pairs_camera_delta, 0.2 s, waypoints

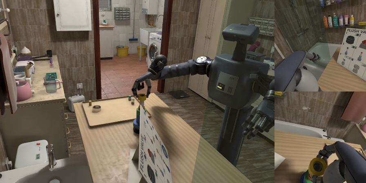R 27 22 1195, -1 100 5, -100 -1 -7, 40, tips 15 19 124, 24 75 125, 6 75 125, -10 42 56, -22 42 51. L 410 142 802, -52 80 32, 36 -14 92, 96, tips 15 13 123, 24 -105 124, 6 -106 125, -10 -40 66, -21 -39 59. Base. Camera 727, 4 -91 -40

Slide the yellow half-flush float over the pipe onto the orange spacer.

R: position x=-1 y=+16 z=+7 grip=-15 thumb thumb_x=+2 thumb_y=+17 thumb_z=-3 index index_x=-1 index_y=-9 index_z=-1 middle middle_x=+0 middle_y=-7 middle_z=-2 ring ring_x=+0 ring_y=+0 ring_z=+0 little little_x=+0 little_y=+0 little_z=+0 | L: position x=+0 y=+0 z=+0 thumb thumb_x=+0 thumb_y=+0 thumb_z=+0 index index_x=+0 index_y=+0 index_z=+0 ring ring_x=+0 ring_y=+0 ring_z=-1 little little_x=+0 little_y=+0 little_z=+0 | base forward=+0 left=+0 turn_left=+0.0
